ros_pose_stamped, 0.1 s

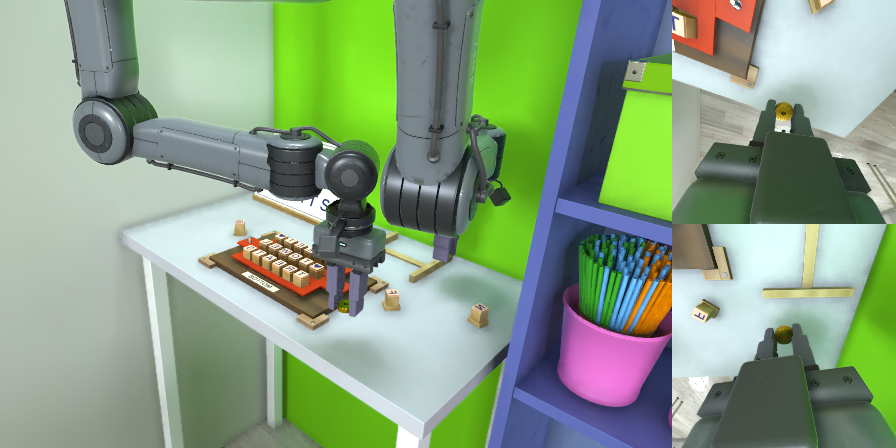R 447 -98 73, 0 0 -100, 99 11 0, 25. L 185 -73 73, 0 -1 -100, 16 -99 1, 25. Base. Camera -355 -475 495, 72 57 -40, 63 -77 4
right_pose: {position: {x: 0.4469, y: -0.0978, z: 0.0732}, orientation: {x: -0.666, y: -0.746, z: 0.000, w: 0.000}}
right_gripper: {position: 0.0248}
left_pose: {position: {x: 0.1846, y: -0.0735, z: 0.0727}, orientation: {x: 0.997, y: 0.081, z: 0.000, w: 0.003}}
left_gripper: {position: 0.0247}
base: {forward: 0.0000, left: 0.0000, turn_left: 0.000}

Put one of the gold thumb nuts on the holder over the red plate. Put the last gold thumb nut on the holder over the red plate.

right_pose: {position: {x: 0.4228, y: -0.0818, z: 0.0748}, orientation: {x: -0.557, y: -0.831, z: 0.000, w: 0.000}}
right_gripper: {position: 0.0000}
left_pose: {position: {x: 0.1989, y: -0.0278, z: 0.0749}, orientation: {x: 0.969, y: 0.247, z: 0.001, w: -0.002}}
left_gripper: {position: 0.0000}
